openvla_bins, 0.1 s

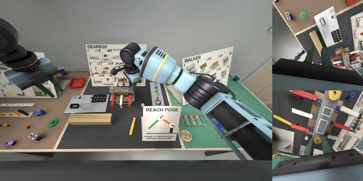R -22 -19 538, 0 65 76, -50 -66 56, 25. L -328 4 369, 1 65 76, 60 -61 52, 24. Base. Head 0 49. Camera 1307, 0 -66 -76

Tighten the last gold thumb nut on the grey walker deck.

128 128 128 128 155 160 31 128 128 128 128 128 128 56 128 128 128 128 128
